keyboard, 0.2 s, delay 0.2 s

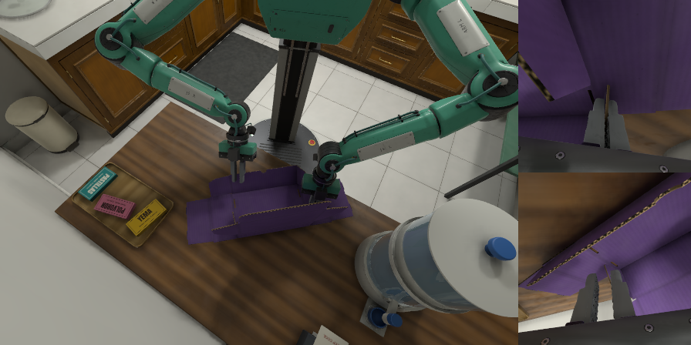R -49 713 346, 0 77 -63, 96 -18 -22, 15. L 201 768 269, -8 92 -38, 98 1 -17, 2. Base. Camera 806, 2 89 46, 100 -3 0

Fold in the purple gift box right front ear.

R> a10 r5 w4 i1 e5 l6 z10 L> x1
